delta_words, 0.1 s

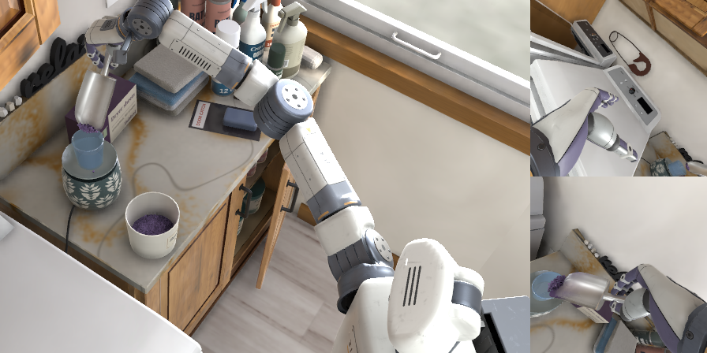R -226 1040 1096, 0 98 18, -95 -6 32, 10, tips 15 34 124, 24 57 126, 7 60 125, -10 43 55, -22 42 51. L -63 1034 360, -50 20 85, 86 -5 51, 96, tips 15 12 123, 21 -106 124, 4 -106 125, -13 -107 122, -28 -104 102. Base. Camera 1387, 10 79 61, 99 -12 0

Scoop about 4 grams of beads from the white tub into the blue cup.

R left 5 up 9 near 13 tipaway 6 tipright 3 close 10t502520492i499490496m499491496r500500500l501500501 L right 0 B500500500
